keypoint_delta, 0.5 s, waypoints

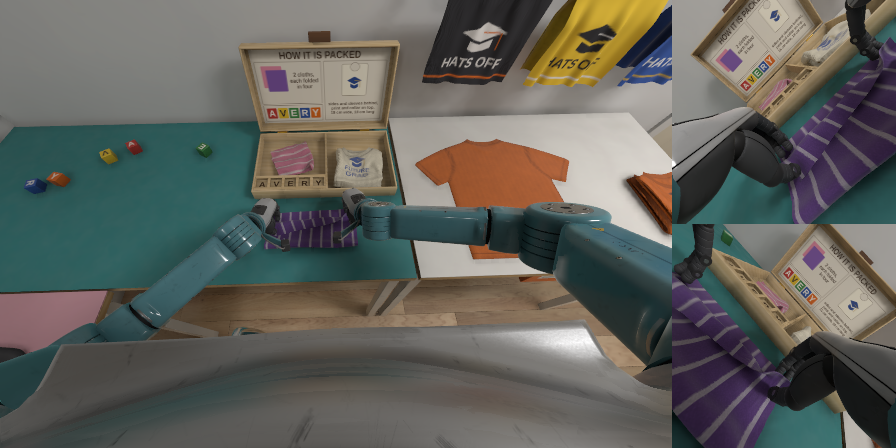R 40 619 376, -3 99 13, -23 -13 96, 18, tips 15 30 124, 21 62 125, 4 64 125. L -173 619 346, 1 99 13, -1 14 -99, 21, tips 16 -29 124, 21 -65 126, 4 -65 125. Base. Head -3 61. Camera 1420, 0 87 49, 100 0 0

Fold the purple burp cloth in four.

R499502509497498518503497506t500506499i500496499m500498500 L498501520500499515498499500t500494498i500506498m500502499 B500500500
